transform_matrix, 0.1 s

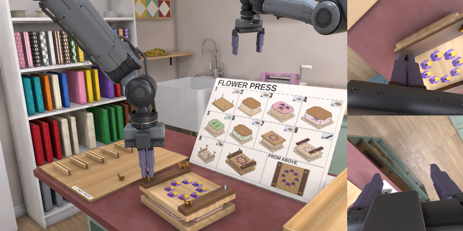R 662 -126 1200, 16 -3 -99, -2 -100 3, 94. L 221 377 947, 0 -1 -100, -30 -96 1, 6. Base. Camera -509 491 1286, 94 -24 -26, -26 -96 -4
right matrix: 0.987 -0.020 0.161 0.662 -0.015 -0.999 -0.032 -0.126 0.161 0.029 -0.986 1.200; gripper: 0.094
left matrix: 0.955 -0.296 0.000 0.221 -0.296 -0.955 -0.006 0.377 0.002 0.006 -1.000 0.947; gripper: 0.006
base: 0.000 0.000 0.000

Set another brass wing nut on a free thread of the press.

right matrix: 0.987 -0.020 0.161 0.662 -0.016 -0.999 -0.032 -0.126 0.161 0.029 -0.986 1.200
left matrix: 0.725 -0.689 0.004 0.221 -0.689 -0.725 -0.010 0.377 0.010 0.005 -1.000 0.947; gripper: 0.008
